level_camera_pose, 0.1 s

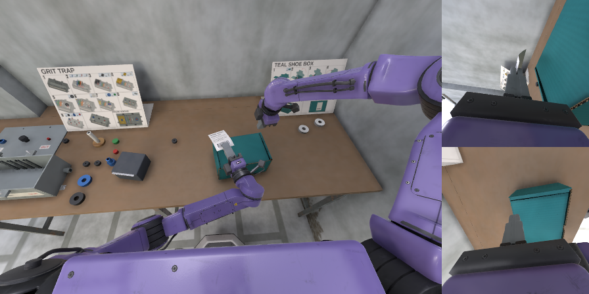R 171 526 461, -4 98 20, 18 21 -96, 0. L 20 547 368, -39 0 92, 0 100 0, 0. Base. Head -3 56. Camera 1537, 0 83 56, 100 0 0
R543631365496598520518521404000 L505637342461500592500600500000 B500500500 E500500

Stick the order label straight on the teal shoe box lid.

B500500480
